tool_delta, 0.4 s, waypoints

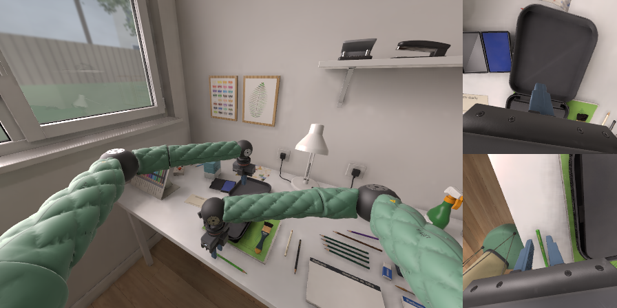R -57 614 405, 0 100 0, 54 0 84, 26. L 69 526 733, 5 100 8, 86 0 -51, 0. Base. Camera 638, 0 43 90, 100 0 0

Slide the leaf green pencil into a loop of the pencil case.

R500500510 L500500500 B500500500
